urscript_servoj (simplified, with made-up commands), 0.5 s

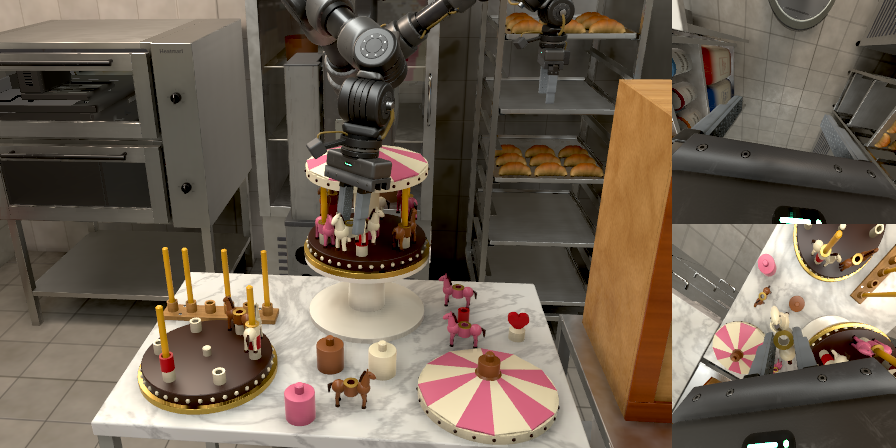R joints 20 136 -64 93 -56 32 20, 95 -781 302, -11 -13 -98, -78 63 0, 25. L joints 131 -10 -115 70 -74 49 168, 528 -25 362, 0 0 -100, 0 100 0, 110. Torso joints 825. Base. Camera 213 -1803 755, -13 91 -40, 99 13 -2
right: servoj([0.3458, 2.3820, -1.1179, 1.6281, -0.9734, 0.5537, 0.3522])
right: rq_move(197)
left: servoj([2.2827, -0.1744, -2.0067, 1.2230, -1.2993, 0.8471, 2.9268])
left: rq_move(0)
set_torso([0.825])
set_base([0.000, 0.000, 0.0000])

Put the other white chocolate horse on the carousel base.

right: servoj([0.5612, 2.4687, -1.4924, 1.6196, -0.8156, 0.5222, -0.0860])
right: rq_move(202)
left: servoj([2.2834, -0.1737, -2.0049, 1.2254, -1.2995, 0.8455, 2.9287])
set_base([0.000, 0.000, 0.0002])
